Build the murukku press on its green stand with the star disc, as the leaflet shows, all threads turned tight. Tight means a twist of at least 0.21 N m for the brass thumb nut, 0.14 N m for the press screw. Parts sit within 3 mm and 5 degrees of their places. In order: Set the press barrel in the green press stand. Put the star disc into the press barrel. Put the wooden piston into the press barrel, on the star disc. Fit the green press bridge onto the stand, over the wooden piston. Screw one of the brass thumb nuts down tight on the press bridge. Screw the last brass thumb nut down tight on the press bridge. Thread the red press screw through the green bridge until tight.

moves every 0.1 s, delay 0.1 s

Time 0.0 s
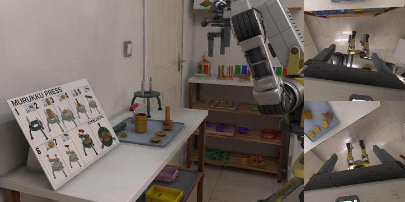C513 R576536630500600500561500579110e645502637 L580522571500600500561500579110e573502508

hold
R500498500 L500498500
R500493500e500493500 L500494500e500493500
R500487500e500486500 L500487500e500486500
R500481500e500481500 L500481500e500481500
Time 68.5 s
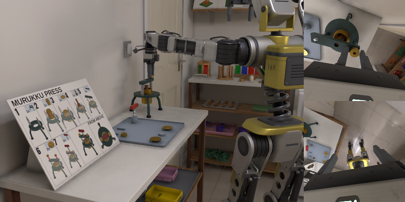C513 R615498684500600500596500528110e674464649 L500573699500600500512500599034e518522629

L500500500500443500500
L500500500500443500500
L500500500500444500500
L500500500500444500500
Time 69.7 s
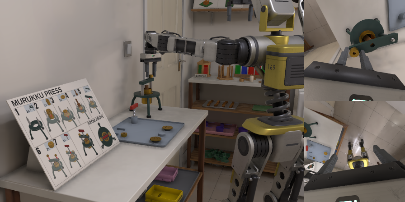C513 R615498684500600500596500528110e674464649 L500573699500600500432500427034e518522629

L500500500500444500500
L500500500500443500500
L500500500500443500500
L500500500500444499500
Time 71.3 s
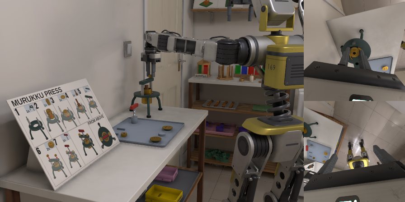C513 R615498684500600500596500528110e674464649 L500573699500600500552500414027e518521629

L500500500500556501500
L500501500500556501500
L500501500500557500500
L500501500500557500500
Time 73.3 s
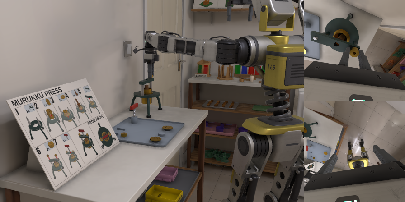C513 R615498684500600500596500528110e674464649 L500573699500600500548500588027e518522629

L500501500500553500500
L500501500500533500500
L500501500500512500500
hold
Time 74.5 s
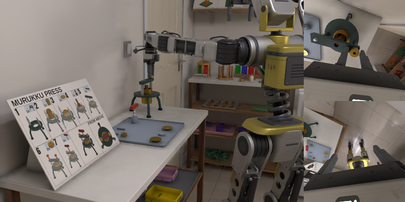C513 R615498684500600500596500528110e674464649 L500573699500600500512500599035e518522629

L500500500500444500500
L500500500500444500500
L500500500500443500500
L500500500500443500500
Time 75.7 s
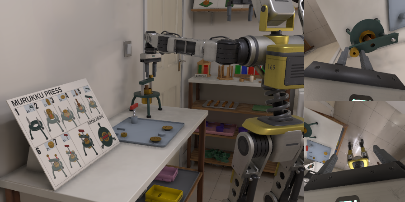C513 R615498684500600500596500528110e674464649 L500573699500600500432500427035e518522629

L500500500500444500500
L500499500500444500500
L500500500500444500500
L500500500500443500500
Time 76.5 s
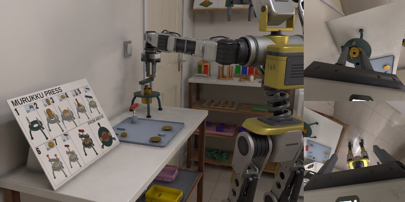C513 R615498684500600500596500528110e674464649 L500573699500600500580500440035e518521629

L501500500500448500479
L500500500500475500500
L500500500500505500500
L500500500500532500500
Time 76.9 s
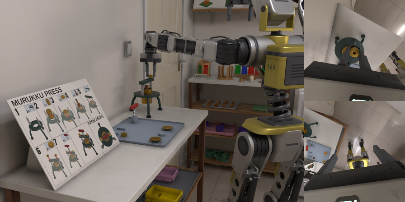C513 R615498684500600500596500528110e674464649 L500573699500600500597500474027e518521629

L500500500500548500500
L500500500500555500500
L500500500500556500500
L500500500500557500500
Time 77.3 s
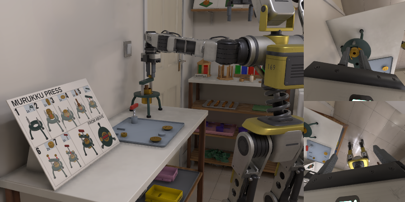C513 R615498684500600500596500528110e674464649 L500573699500600500552500415027e518522629

L500500500500557500500
L500500500500557500500
L500500500500556501500
L500500500500556501500
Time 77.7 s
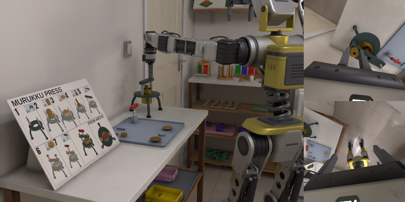C513 R615498684500600500596500528110e674464649 L500573699500600500471500404027e518522629

L500500500500557500500
L500500500500557500500
L500500500500557500500
L500500500500556500500
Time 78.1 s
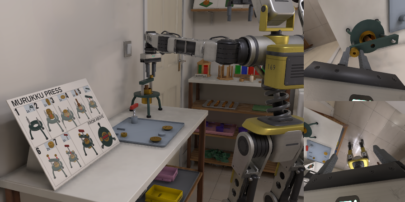C513 R615498684500600500596500528110e674464649 L500573699500600500409500458027e518523629

L500500500500556500500
L500500500500557500500
L500500500501557500500e499496498
L500500500501556500500
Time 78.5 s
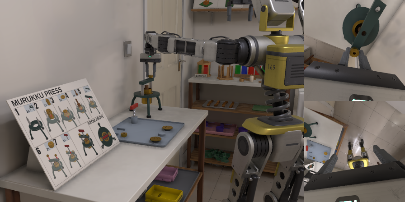C513 R615498684500600500596500528110e674464649 L500573699500600500408500539027e518522629

L500500500500556500500
L500500500500557501500
L500500500500557501500
L500500500500557500500
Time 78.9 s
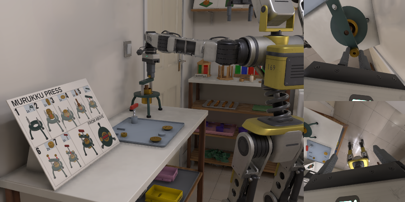C513 R615498685500600500596500528110e674464649 L500573699500600500467500594027e518522629

L500500500500557500500
L500500500500556500500
L500500500500556500500
L500500500500557500500
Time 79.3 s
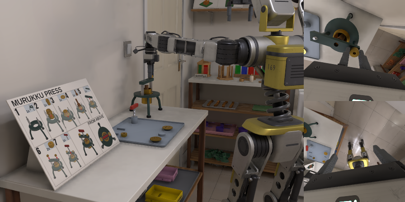C513 R615498684500600500596500528110e674464649 L500573699500600500548500588027e518522629

L500500500501553500500
L500500500501533500500
L500500500500512500500
hold
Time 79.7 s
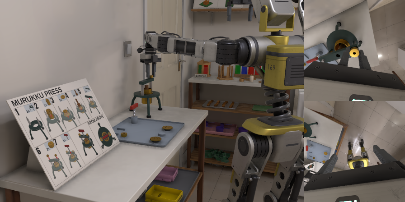C513 R615498684500600500596500528110e674464649 L500573699500600500584500554027e518523629

hold
L500500500500492500510
L500500500500482500508
L500500500500468500500
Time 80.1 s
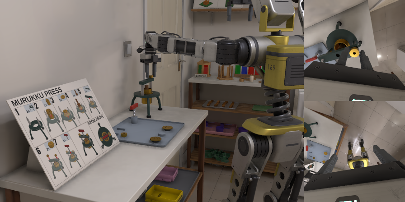C513 R615498684500600500596500528110e674464649 L500573699500600500577500564035e518523629

L500500500500455500500
L500500500500449500500
L500500500500448500500
L500500500500448499500
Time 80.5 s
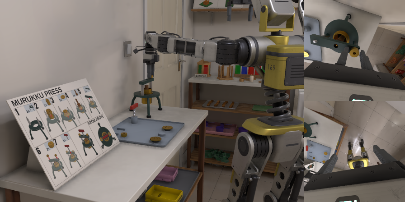C513 R615498684500600500596500528110e674464649 L500573699500600500517500599035e518523629

L500500500500448499500
L500500500500447500500
L500500500500447500500
L500500500500448500500
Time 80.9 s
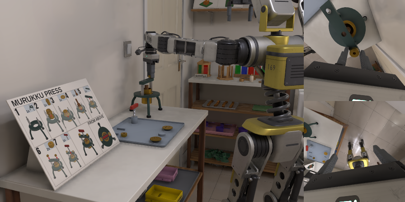C513 R615498684500600500596500528110e674464649 L500573699500600500443500582035e518523629

L500500500500448500500e500495500
L500500500500448500500
L500500500500448500500
L500500500500447500500
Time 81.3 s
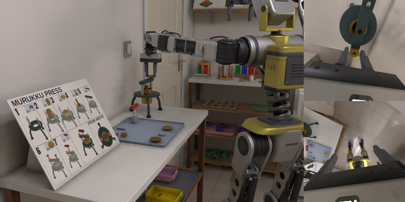C513 R615498684500600500596500528110e674464649 L500573699500600500402500519035e518522629

L500500500500447500500
L500500500500448500500
L500500500500448500500
L500500500500448500500
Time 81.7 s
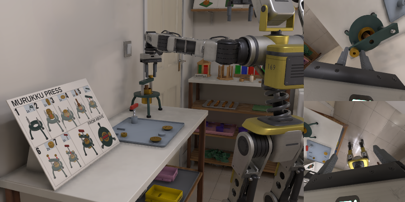C513 R615498684500600500596500528110e674464649 L500573699500600500417500445035e518522629

L500500500500448500500
L500500500500447499500
L500500500500447499500
L500500500500448500500
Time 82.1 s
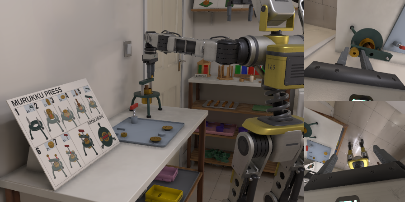C513 R615498684500600500596500528110e674464649 L500573699500600500480500402035e518522629

L500500500500448500500
L500500500500448500500
L500500500500448500500
L500500500500447500500
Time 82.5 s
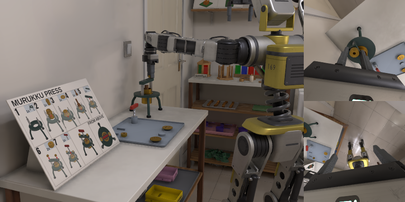C513 R615498684500600500596500528110e674464649 L500573699500600500554500416035e518522629

L500500500500452499479
L500500500500477499500
L500500500499506500500
L500500500500531500500
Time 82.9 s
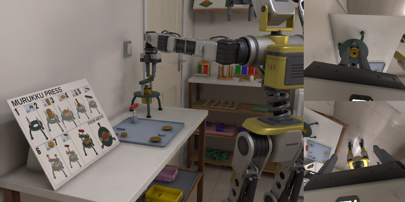C513 R615498684500600500596500528110e674464649 L500573699500600500579500439025e518522629

L500500500500546500500
L500500500500553500500
L500500500500554501500
L500500500500554501500
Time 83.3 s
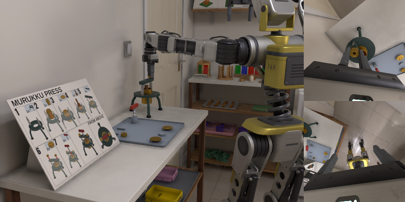C513 R615498684500600500596500528110e674464649 L500573699500600500518500402025e518522629

L500500500500554500500
L500500500500554500500
L500500500500554500500
L500500500500554500500
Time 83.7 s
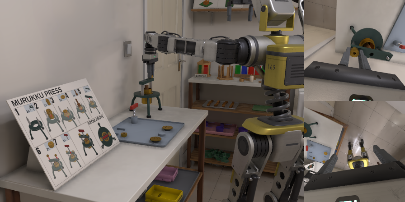C513 R615498684500600500596500528110e674464649 L500573699500600500442500418025e518522629

L500500500501553500500
L500500500501553500500
L500500500500554500500
L500500500500554500500
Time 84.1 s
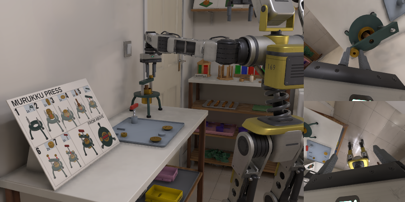C513 R615498684500600500596500528110e674464649 L500573699500600500401500484025e518523629

L500500500500554500500e500498499
Re500500500 L500500500500554500500
L500500500501550500500
L500500500501532500500
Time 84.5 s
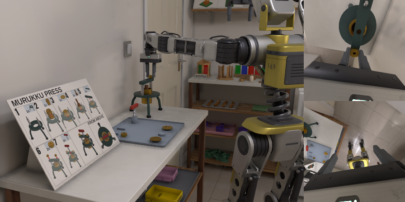C513 R615498684500600500596500528110e674464649 L500573699500600500418500557025e518523629

hold
L500500500500502500500
hold
hold
L500500500500516500500
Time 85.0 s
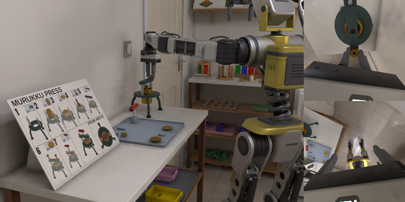C513 R615498684500600500596500528110e674464649 L500573699500600500425500566025e518523629

L500500500500533500500
L500500500500540501500
L500500500501540501500
L500500500501541500500
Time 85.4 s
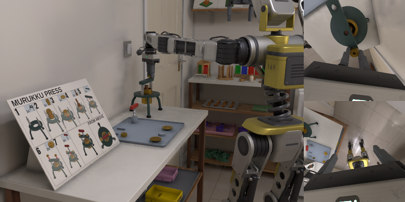C513 R615498684500600500596500528110e674464649 L500573699500600500462500592025e518523629

L500500500500538500500
L500500500500525500500
hold
hold
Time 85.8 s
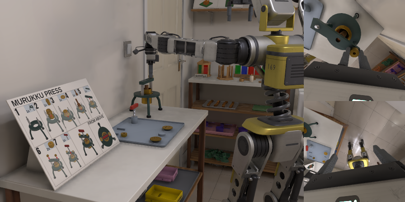C513 R615498684500600500596500528110e674464649 L500573699500600500503500600026e518523629

hold
L501500500500501500510
hold
hold
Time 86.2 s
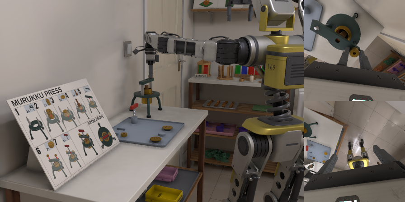C513 R615498684500600500596500528110e674464649 L500573699500600500504500600036e518523629

hold
L499500500500488500500e500497498
L499500500500466500500
L500500500500450500500
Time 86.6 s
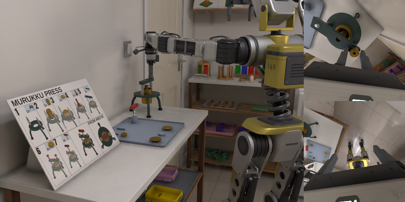C513 R615497684500600500596500528110e674463649 L500573699500600500482500598036e518522629

L501500500500445500500
L500500500500444500500
L500500500500444500500
L500494500500454500500
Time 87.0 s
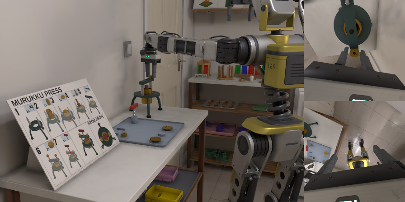C513 R615498684500600500596500528110e674463649 L500573699500600500416500554036e518523629

L500483499500472500500
L499470495500484500500
L497462487500485500500
L493468475500484500500
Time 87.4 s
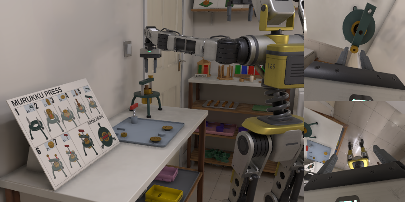C513 R615498685500600500596500528110e674463649 L499562696500600500403500522036e517518627

L489486461500483500500e475493459
L487504454500483499500
L487516453500483499500
L488521454500483500500
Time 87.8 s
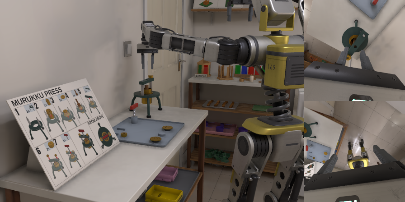C513 R615498684500600500596500528110e674463649 L494561678500600500400500497036e506518608

L488524454500483500500
L488524454500483500500
L487523454500482500500
L488523455499482499506
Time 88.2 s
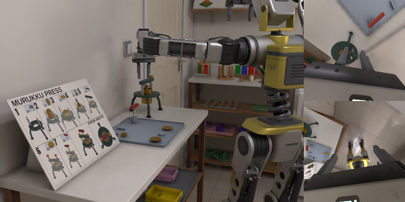C513 R615498684500600500596500528110e674463649 L489571658499600501404500471036e501523587

L488524454499483499500
L488524454500483500500
L488523454500483500500
L488523455500483500500
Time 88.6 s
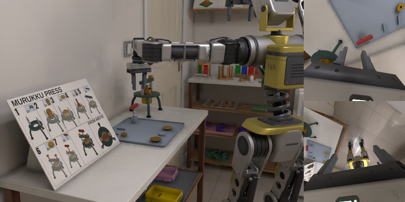C513 R615498684500600500596500528110e674463649 L484582639500600500415500448042e502528568

L487523455500483500500
L487523455500483500500
L488523455500483500500e513506467
L488523454499483500500e514506470
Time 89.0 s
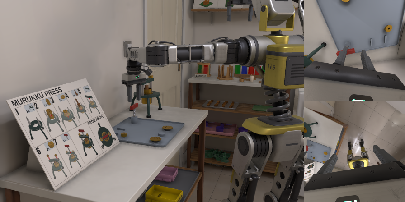C513 R615498684500600500596500528110e674464649 L479592619500600500431500428042e507529552

L488523454500483500500e514505472
L488523455500483500500e515502473
L488524454500483500500e514502477
L488522456500483500500e514502479
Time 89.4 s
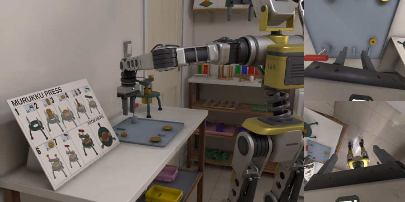C513 R615498684500600500596500528110e674464649 L473602599500600500452500412042e513531541

L489521458500483500500
L491520468500485500500
L495519482500489500500
L498515493499494500500
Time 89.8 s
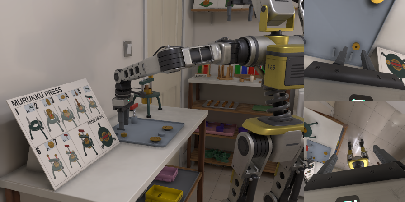C513 R615498684500600500596500528110e674464649 L470611586500600501472501404042e517531536

hold
L500501500500499500500
hold
hold
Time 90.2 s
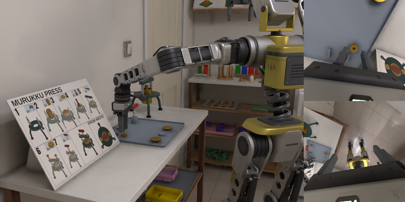C513 R615498684500600500596500528110e674464649 L470613585500600500474500403042e516531536

L501507501
L502514501
L502515501
L501513500e499504502
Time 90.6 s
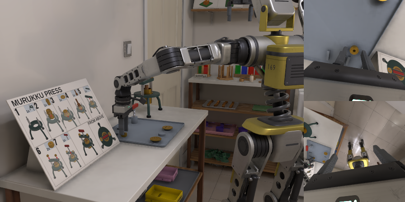C513 R615498684500600500596500528110e674464649 L470617585500600500474500403042e515531538

L500507500
L500502500
L500500500
L500500500500500500460
L500500500500500500460
L500500500500500500460
hold
